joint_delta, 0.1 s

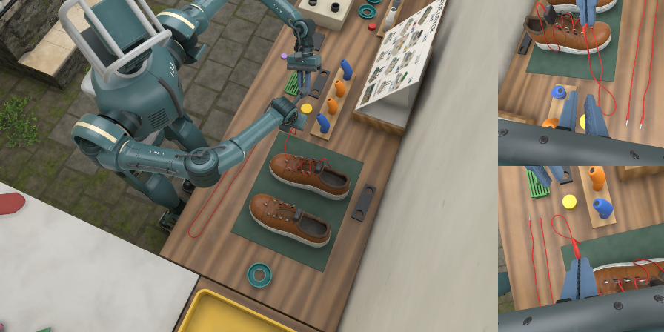R joints 98 -6 -102 68 -72 59 -21, 474 179 180, 4 38 -92, 100 1 5, 2. L joints 98 82 -105 104 -61 55 -85, 456 325 176, 30 -56 -77, -93 -1 -35, 13. Torso joints 401. Base. Camera 676 -530 1392, -20 38 -90, 90 43 -2

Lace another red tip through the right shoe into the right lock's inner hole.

R506471485442530600474498 L471476500563467398556500 B500500500
